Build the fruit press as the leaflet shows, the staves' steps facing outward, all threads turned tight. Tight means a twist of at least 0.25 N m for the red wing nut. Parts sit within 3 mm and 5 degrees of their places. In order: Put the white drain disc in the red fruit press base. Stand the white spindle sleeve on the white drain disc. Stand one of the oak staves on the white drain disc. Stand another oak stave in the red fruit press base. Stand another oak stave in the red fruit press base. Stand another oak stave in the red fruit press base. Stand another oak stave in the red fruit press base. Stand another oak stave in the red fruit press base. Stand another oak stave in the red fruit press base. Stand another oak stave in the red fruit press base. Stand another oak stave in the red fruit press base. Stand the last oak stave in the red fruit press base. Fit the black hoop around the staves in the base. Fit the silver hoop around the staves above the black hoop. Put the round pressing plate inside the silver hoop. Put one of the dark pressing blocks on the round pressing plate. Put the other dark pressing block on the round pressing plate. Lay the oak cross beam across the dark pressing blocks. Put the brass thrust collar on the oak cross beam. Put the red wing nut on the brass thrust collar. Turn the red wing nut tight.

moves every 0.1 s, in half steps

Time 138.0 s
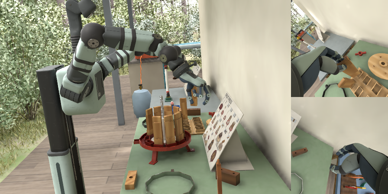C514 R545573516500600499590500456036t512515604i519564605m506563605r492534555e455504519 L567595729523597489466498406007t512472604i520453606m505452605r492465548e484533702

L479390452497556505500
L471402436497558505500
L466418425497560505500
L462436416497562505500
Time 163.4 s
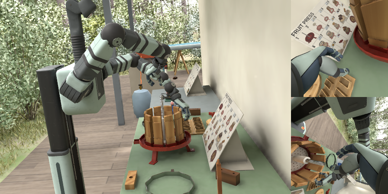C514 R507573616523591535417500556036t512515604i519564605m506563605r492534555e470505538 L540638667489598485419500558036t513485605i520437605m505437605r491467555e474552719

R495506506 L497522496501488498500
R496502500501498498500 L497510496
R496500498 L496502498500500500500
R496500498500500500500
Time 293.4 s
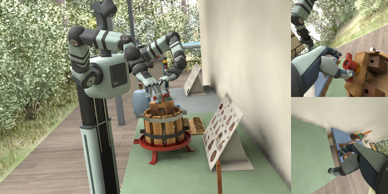C514 R503573535500600500557500418052t513506604i520572605m506572605r492534555e427504581 L513586620475593473563536569060t522498604i520426606m505426605r492466555e538525714

L504498493t477493499
L497496501t476492498
L493490510t475491497
L495464506
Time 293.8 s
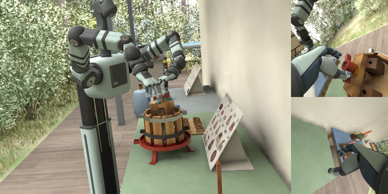C514 R503573535500600500557500418052t513506604i520572605m506572605r492534555e427504581 L512586622475593474562536569058t512496605i520426605m505426605r492466555e538525716

L498434499
L493414501t484491497e487472521
L481412511t501498500e485472526
L464424527t512504502
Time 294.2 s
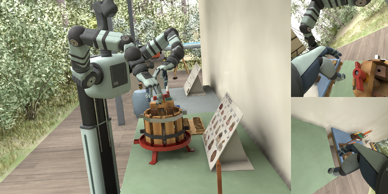C514 R503573534500600500557500418052t513506604i520572605m506572605r492534555e427504581 L510570622476593473563537569051t497490602i520426605m505426605r492466555e535519721

L452438538t514505502
L454454538t510504501
L467468530t506502501
L479480519
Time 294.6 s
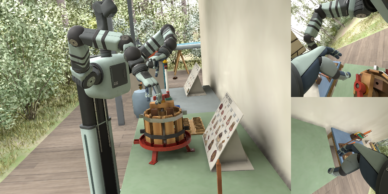C514 R503573534500600500557500418052t513506604i520572605m506572605r492534555e427504581 L501560629476593472563536568057t511495604i520426606m505426605r492466555e532514729

L487488509
L493494505
hold
hold
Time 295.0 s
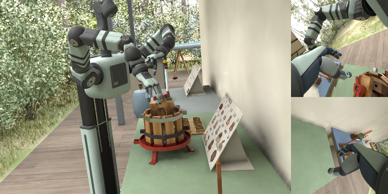C514 R503573534500600500557500418052t513506604i520572605m506572605r492534555e427504581 L500558631476593473563536568057t513496605i520426605m505426605r492466555e531513730

hold
hold
hold
hold
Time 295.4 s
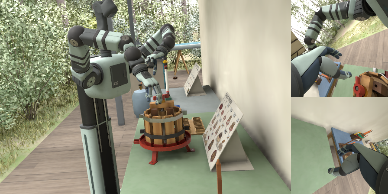C514 R503573534500600500557500418052t513506604i520572605m506572605r492534555e427504581 L500558631476593473563536568057t513496605i520426605m505426605r492466555e531513730

hold
hold
hold
hold
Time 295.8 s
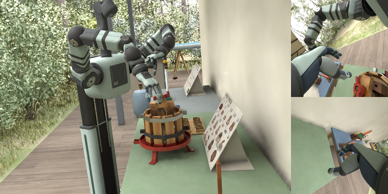C514 R503573534500600500557500418052t513506604i520572605m506572605r492534555e427504581 L500558631476593473563536568057t513496605i520426606m505426605r492466555e531513730

done
